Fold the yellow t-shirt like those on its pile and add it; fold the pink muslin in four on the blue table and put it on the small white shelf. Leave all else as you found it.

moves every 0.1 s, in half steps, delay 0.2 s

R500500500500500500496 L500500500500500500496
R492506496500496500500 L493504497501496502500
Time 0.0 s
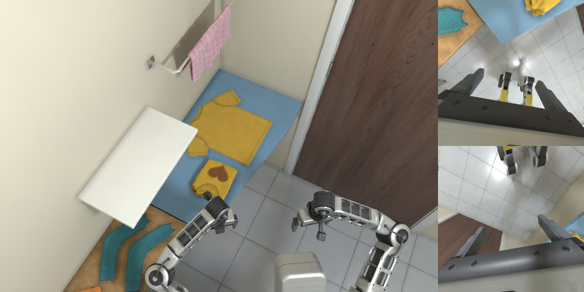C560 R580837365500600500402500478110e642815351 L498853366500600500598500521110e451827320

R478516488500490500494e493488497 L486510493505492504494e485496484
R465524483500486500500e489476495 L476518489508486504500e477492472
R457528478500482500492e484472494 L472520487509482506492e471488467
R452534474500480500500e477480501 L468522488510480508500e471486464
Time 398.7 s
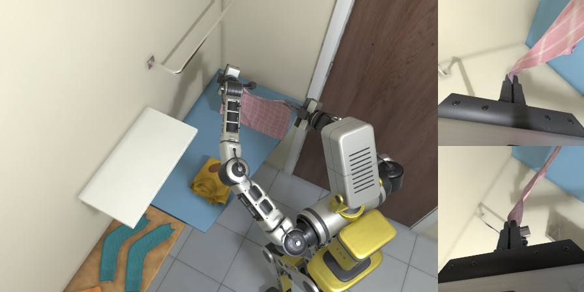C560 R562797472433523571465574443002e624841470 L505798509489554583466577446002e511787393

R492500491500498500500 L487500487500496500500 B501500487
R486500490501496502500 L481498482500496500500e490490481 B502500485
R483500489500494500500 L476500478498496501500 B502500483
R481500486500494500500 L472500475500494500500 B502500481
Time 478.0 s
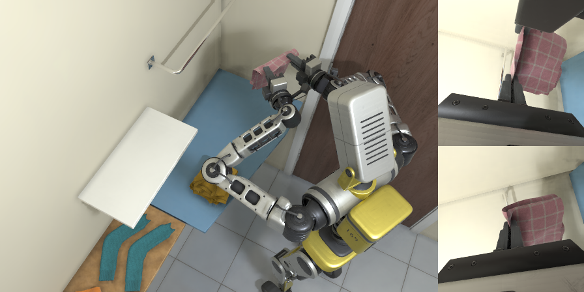C560 R560756490442511581506599491003e639787485 L539756476474510596506599492003e497783391

R497500499 B512501552
L496500498 B514501561
R496500498 B516501568
B518501574
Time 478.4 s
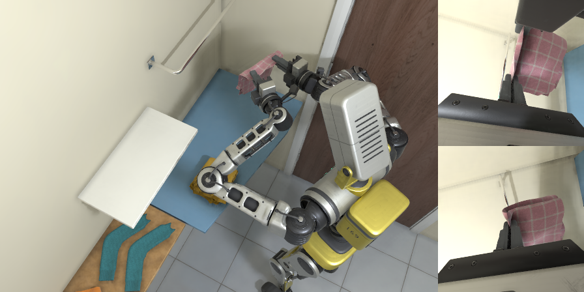C560 R546756488435511575507599492003e624787490 L527756471465510593507599492003e493783382

B518501577
B518501577
B518501575
B517501572
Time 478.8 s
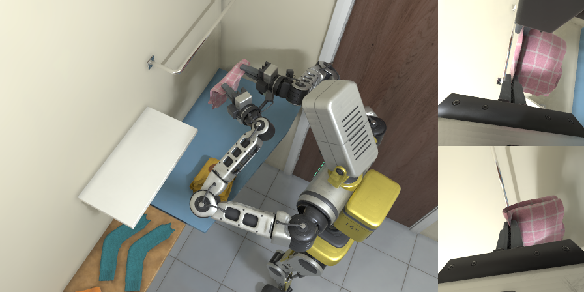C560 R514756475419511557509599494003e592786496 L500756455444510582508599494003e488783361

L500500500 B515501566
B514501557
B512501547
R501500502 L501500502 B509501537
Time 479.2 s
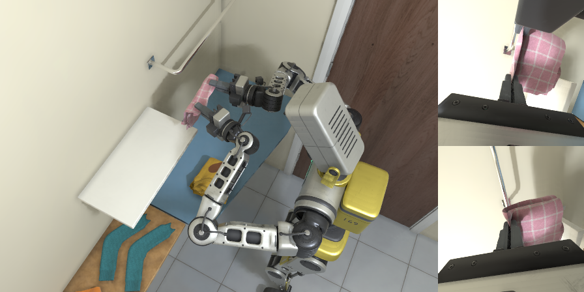C560 R491756460409511541510599495003e561786495 L481756437429510570510599496003e488783341

R502500503 B505500525
L503498501 B502500511
L503498505
R502500503
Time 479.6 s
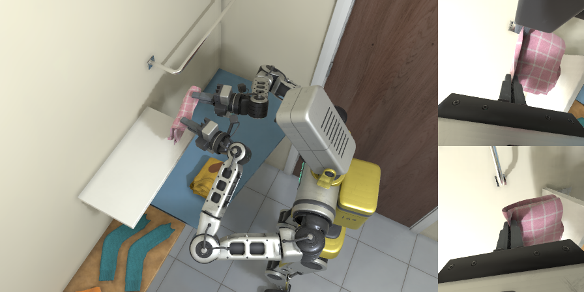C560 R477756447405511529511599497003e544786491 L470756423421510560510599497003e489783330

hold
hold
hold
hold
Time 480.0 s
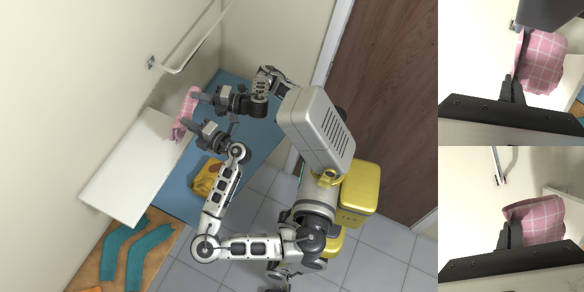C560 R477756446405511528510599497003e544787492 L470756423420510559510599497003e489783331

hold
hold
hold
hold
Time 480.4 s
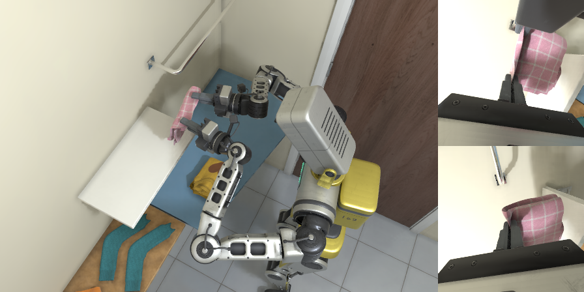C560 R477756446405511528510599497003e544787491 L470756423420510559510599497003e489783330

hold
hold
hold
hold
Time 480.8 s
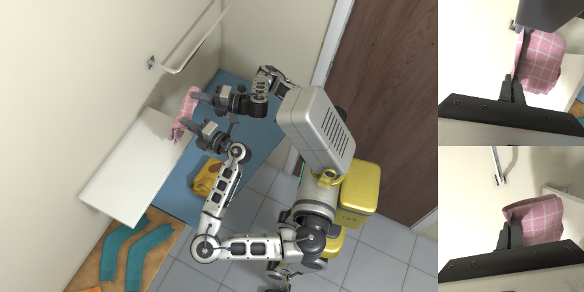C560 R477756446405511528510599497003e544787492 L470756422420510559510599497003e489783330

hold
hold
hold
hold
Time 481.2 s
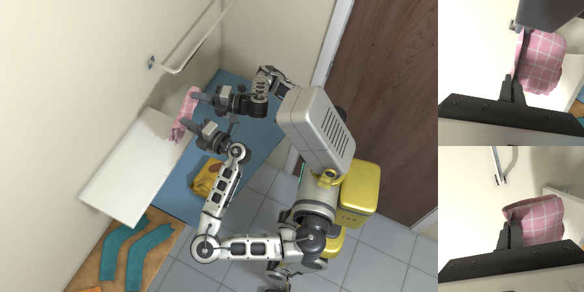C560 R477756446405511528510599497003e544787491 L470756422420510559510599497003e489783330

hold
hold
hold
hold
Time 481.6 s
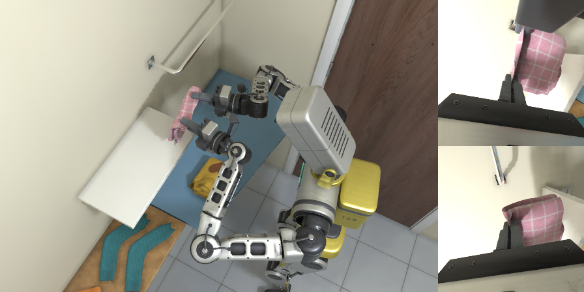C560 R477756446405511528510599497003e544787491 L470756422420510559510599497003e489783330

R494500499 L492500498
R486500497500502500500 L485502495499502498500
R478500495500504500500 L475502495499504498500
R472500494500506500500 L468500495502504499500
R465500494500506500500 L461500495502506499500
R460502493499506498500 L456502495499506498500
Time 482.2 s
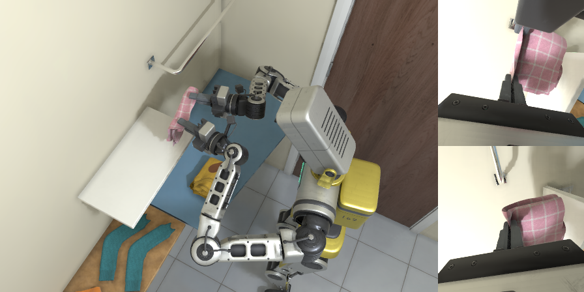C560 R475756446405511529511599497003e542786490 L468756422421511560511599496003e489783328

R457502492499506498500 L448502494499506498500
R452502493501508497500 L446502495499508498500
R449502495501508497500 L443502497499508498500
R449502495499508498500 L441502498499508498500
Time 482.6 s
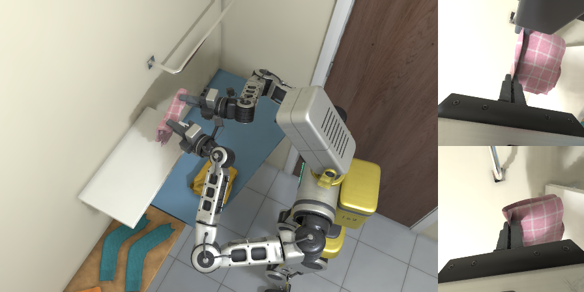C560 R466756444407512533511599496003e538785485 L458756421423512563512599496003e490785324

R448502498499508498500 L441504501501508497500
R448504498499506498500 L442504500501508497500
R451506501499506498500 L445504503499508498500
R452506503499506498500 L446506505499506498500
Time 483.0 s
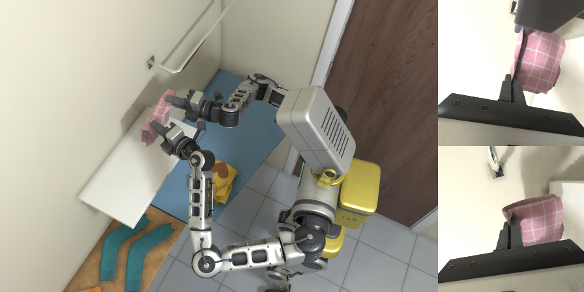C560 R455757444409514539513599494003e533784478 L445757421428514568513599494003e490786321

R456508505499506498500 L449510507499506498500
R458510506499506498500 L454512506499506498500
R463512505499504498500 L458512506499504498500
R466512506498504497500 L464510507499504498500
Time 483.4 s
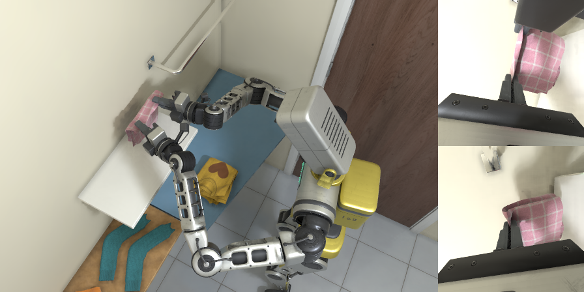C560 R444758444411516543514599493003e530783473 L433758422432515571515599493003e490785322

R471510507 L468510506499504498500
R476508504499502498500 L474510505499502498500
R483508504 L481508503499502498500
R488506503500502500500 L486504504
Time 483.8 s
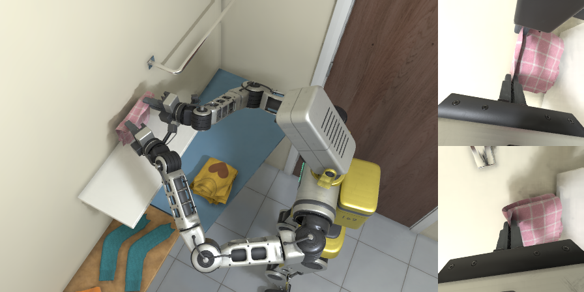C560 R437760445413518546516598491003e528782468 L425760423434517574516598492003e490784325

L492502503
R498500501
hold
hold
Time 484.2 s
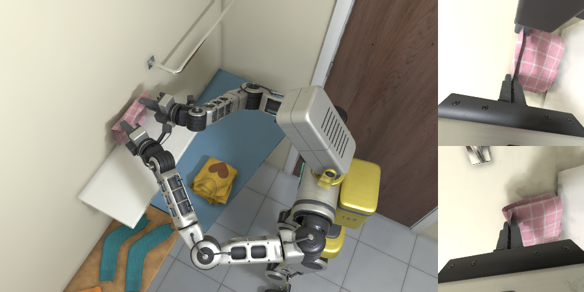C560 R434762446414519547516598491003e527782467 L422762424435518574516598491003e489784327

hold
hold
hold
R502508499499500498500 L502508499499500498500
R503516498 L503518498
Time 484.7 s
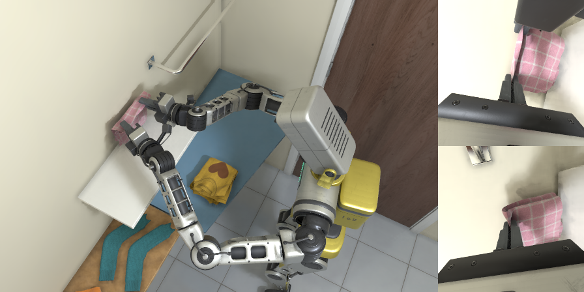C560 R434762446414519547516598491003e527782467 L422762424435518574516598491003e489784327

R505522497499500498500 L505524497501500497500
R507524496 L508524495501500497500
R513524494501500497500 L513522494499500498500
R518524491 L518522491
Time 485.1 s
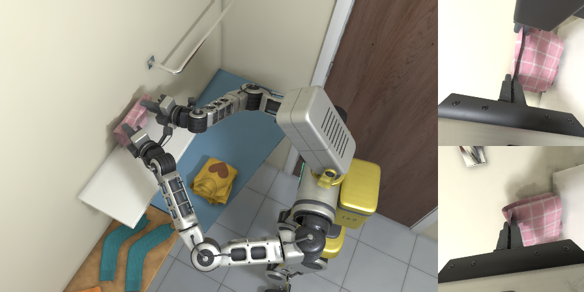C560 R435765445414520547517598490003e527784467 L423765423436519574518598491003e490785325

R523522487499502498500e505510508 L523522487499500498500
R528522484e504510507 L528520484
R531520485499500498500e503512505 L530520483
R529522486e503514505 L529522486499500498500
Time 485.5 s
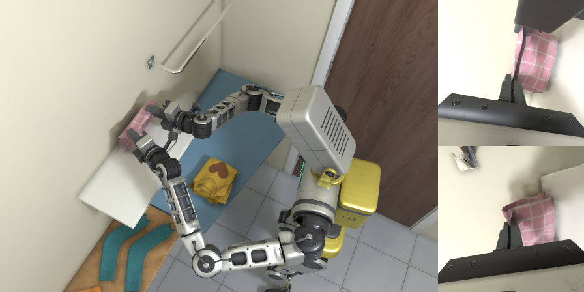C560 R439770443414521547518598490003e528787469 L427770421436520574519598490003e490789322

R525520486e503512505 L526520488
R523518487 L523518487
R519516490499500498500 L521516489
R516514492 L518514491
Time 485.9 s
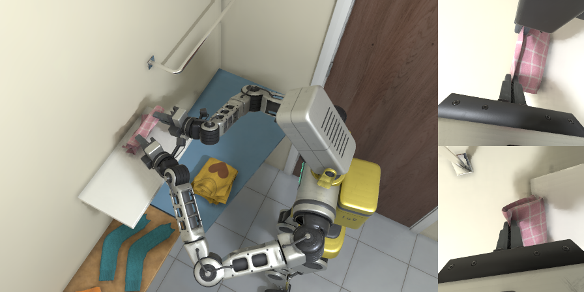C560 R445774440414522547519598490003e529789470 L433774418436521574519598490003e492792316

R511510495
L502504499
R500500500
hold
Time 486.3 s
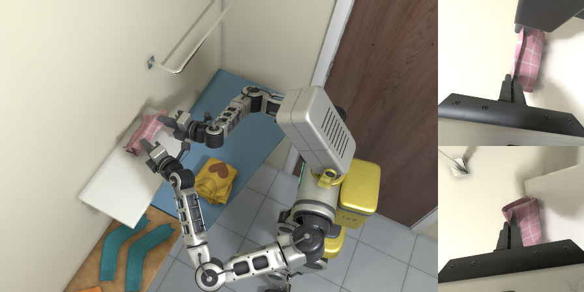C560 R448777438414522546520597489003e529791470 L436777416436521574520598490003e493795313

hold
R507506496 L507506496499500498500
R514512493499500498500 L514512493
R519518490 L519518490499500498500
R521522489 L521520489499500498500
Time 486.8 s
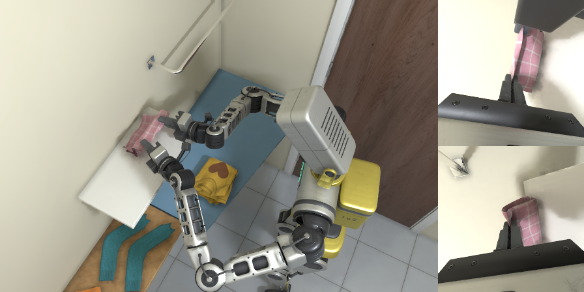C560 R449778438414523546520597489003e530792470 L437778416436522574520597489003e493795313

R523526487 L525524486
R525526486499500498500 L525526486
R526528485 L526528485
R525530486 L525530486
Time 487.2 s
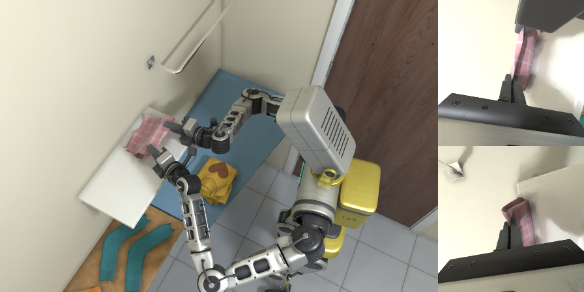C560 R453782436414523546520597489003e530795471 L441782414436522574521597489003e495797309

R523528487 L523530487
R521528489 L521528489
R518526491 L518526491
R514524493 L514524493
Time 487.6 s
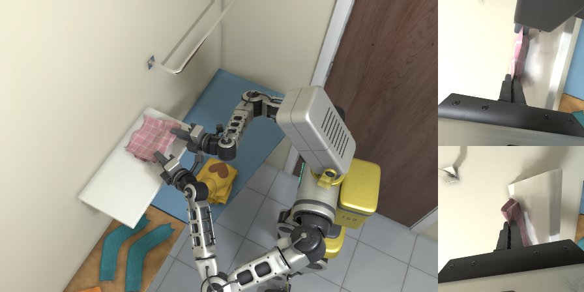C560 R459788432415524546521597488003e531798470 L447788410436522574521597489003e497801305

R511522495 L511520495
R508518495 L508516495
L505510497
hold
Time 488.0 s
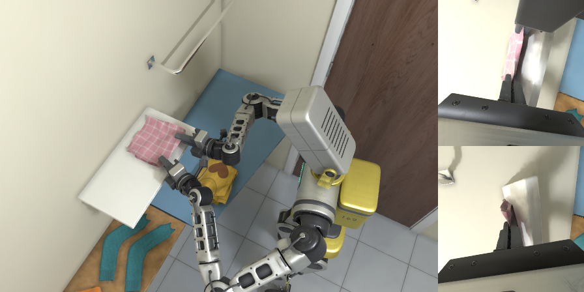C560 R462793431415524546521597488003e532802470 L450793409436522574521597489003e500805302

R500500500
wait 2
R498494501500500500509
R498488501500500500523
R497486502
R498486501
